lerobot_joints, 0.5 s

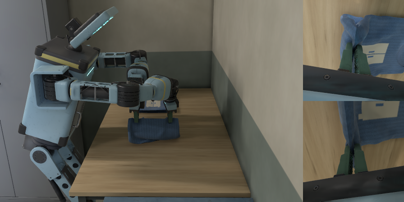R joints 108 17 -96 77 96 -73 -133, 551 -32 142, 0 20 -98, -21 96 19, 6. L joints 112 2 -100 98 92 -90 89, 375 -34 145, -1 17 -99, 11 98 17, 7. Torso joints 458. Base. Camera 529 -1630 831, -4 94 -34, 100 3 -3
{"right_j1.pos": 108.5, "right_j2.pos": 17.3, "right_j3.pos": -96.4, "right_j4.pos": 77.3, "right_j5.pos": 95.6, "right_j6.pos": -73.0, "right_j7.pos": -132.9, "right_grip.pos": 5, "left_j1.pos": 112.2, "left_j2.pos": 2.1, "left_j3.pos": -99.9, "left_j4.pos": 98.3, "left_j5.pos": 92.4, "left_j6.pos": -89.5, "left_j7.pos": 89.3, "left_grip.pos": 6, "t1.pos": 458.2, "forward.pos": 0.0, "left.pos": 0.0, "turn_left.pos": 0.0}

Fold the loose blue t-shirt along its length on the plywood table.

{"right_j1.pos": 105.9, "right_j2.pos": 21.5, "right_j3.pos": -98.0, "right_j4.pos": 79.6, "right_j5.pos": 93.5, "right_j6.pos": -70.3, "right_j7.pos": -131.7, "right_grip.pos": 3, "left_j1.pos": 108.5, "left_j2.pos": -3.5, "left_j3.pos": -101.9, "left_j4.pos": 91.5, "left_j5.pos": 89.4, "left_j6.pos": -87.4, "left_j7.pos": 90.0, "left_grip.pos": 4, "t1.pos": 457.9, "forward.pos": 0.2, "left.pos": 0.0, "turn_left.pos": 0.0}
